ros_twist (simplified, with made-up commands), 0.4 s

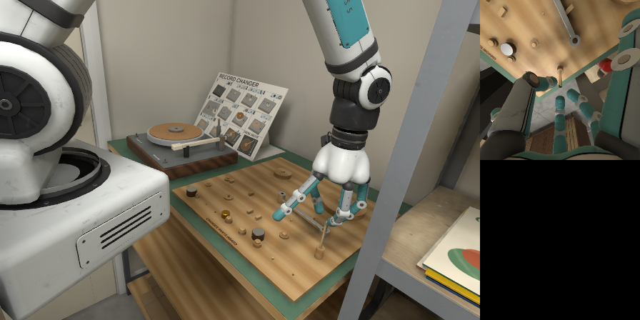R 415 -293 123, 0 0 -100, -38 -92 0, 25, tips 0 -21 146, 113 -37 129, 12 17 147, -12 17 146, -111 -36 131. Base. Camera -91 -349 436, 81 43 -41, 50 -86 8

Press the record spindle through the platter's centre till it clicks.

twist: {linear: {x: 0.000, y: -0.001, z: -0.080}, angular: {x: 0.00, y: 0.00, z: 0.00}}
gripper: {position: 0.025}
thumb: {thumb_x: 0.000, thumb_y: 0.000, thumb_z: 0.000}
index: {index_x: 0.000, index_y: 0.000, index_z: 0.000}
middle: {middle_x: 0.000, middle_y: 0.000, middle_z: 0.000}
ring: {ring_x: 0.000, ring_y: 0.000, ring_z: 0.000}
little: {little_x: 0.000, little_y: 0.000, little_z: 0.000}
cmd_vel: {linear: {x: 0.000, y: 0.000}, angular: {z: 0.000}}
